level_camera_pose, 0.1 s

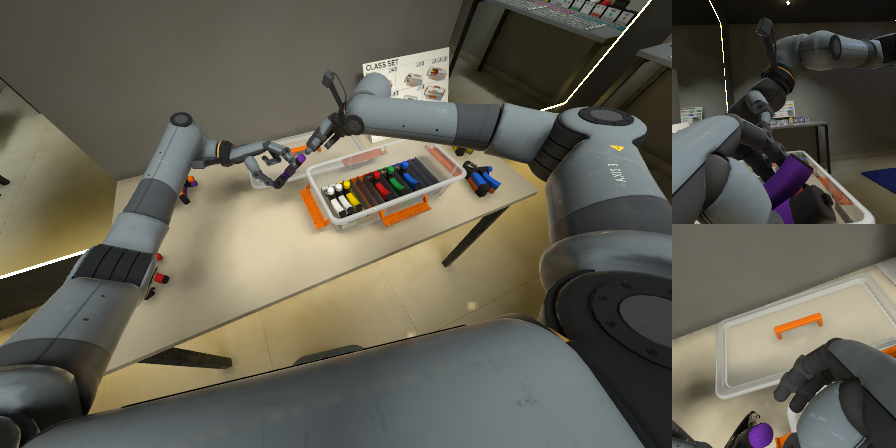R -68 413 539, -71 65 -27, 5 43 90, 44, tips 17 16 124, 26 77 125, 6 78 124, -13 40 66. L -145 439 457, 70 64 -32, -70 52 -48, 54, tips 16 -12 123, 27 -86 125, 6 -81 125, -14 -43 57. Base. Camera 660, 0 83 56, 100 0 0
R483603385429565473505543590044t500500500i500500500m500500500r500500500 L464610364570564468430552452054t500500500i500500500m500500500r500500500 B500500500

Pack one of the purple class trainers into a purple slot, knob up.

R482604385429565473506543590043t500501500i500499500m500499500r500501499 L464610364570564468430553452039t502469493i499513499m500519495
